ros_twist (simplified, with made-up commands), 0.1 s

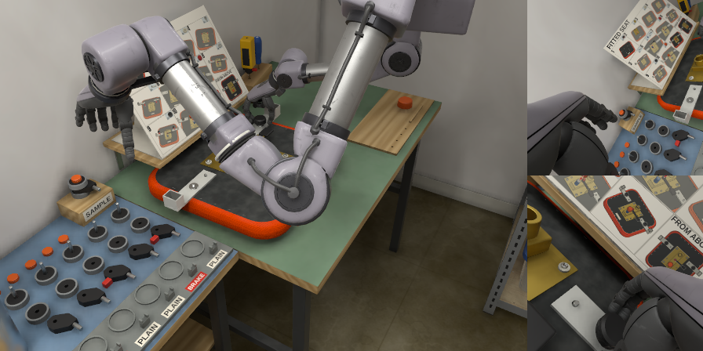R 419 -301 78, -1 -1 -100, 100 -6 -1, 46, tips 15 16 124, 23 78 126, 5 77 126, -11 40 66, -27 37 59. L 475 325 405, 6 6 -100, -74 67 0, 96, tips 15 12 123, 26 -105 124, 5 -106 125, -16 -106 122, -40 -102 103. Base. Camera -11 948 893, 25 -74 -62, -95 -30 -3

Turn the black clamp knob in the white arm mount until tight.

right_twist: {linear: {x: 0.002, y: 0.002, z: -0.003}, angular: {x: 0.01, y: 0.03, z: 1.92}}
right_gripper: {position: 0.046}
right_thumb: {thumb_x: 0.000, thumb_y: 0.000, thumb_z: 0.000}
right_index: {index_x: 0.000, index_y: 0.000, index_z: 0.000}
right_middle: {middle_x: 0.000, middle_y: 0.000, middle_z: 0.000}
right_ring: {ring_x: 0.000, ring_y: 0.000, ring_z: 0.000}
right_little: {little_x: 0.000, little_y: 0.000, little_z: 0.000}
left_twist: {linear: {x: 0.000, y: 0.000, z: 0.000}, angular: {x: 0.00, y: 0.00, z: 0.00}}
left_gripper: {position: 0.096}
left_thumb: {thumb_x: 0.000, thumb_y: 0.000, thumb_z: 0.000}
left_index: {index_x: 0.000, index_y: 0.000, index_z: 0.000}
left_middle: {middle_x: 0.000, middle_y: 0.000, middle_z: 0.000}
left_ring: {ring_x: 0.000, ring_y: 0.000, ring_z: 0.000}
left_little: {little_x: 0.000, little_y: 0.000, little_z: 0.000}
cmd_vel: {linear: {x: 0.000, y: 0.000}, angular: {z: 0.00}}
